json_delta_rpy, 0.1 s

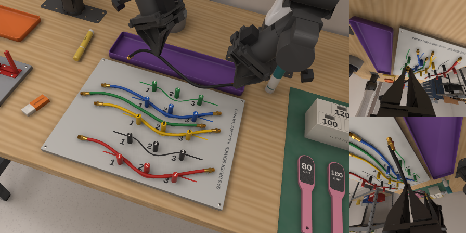R 269 42 922, 21 51 -84, -93 36 -1, 5. L 277 243 905, 5 -55 -83, 100 8 0, 10. Camera 751 189 1372, -58 -9 -81, -29 95 10

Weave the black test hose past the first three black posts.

{"right": {"position": {"x": 22.2, "y": -0.9, "z": -1.0}, "rotation": {"roll": 0.0, "pitch": 0.1, "yaw": 1.9}, "grip": 0.00}, "left": {"position": {"x": 21.7, "y": -6.2, "z": 0.8}, "rotation": {"roll": 0.3, "pitch": 0.0, "yaw": 0.6}, "grip": 0.01}}
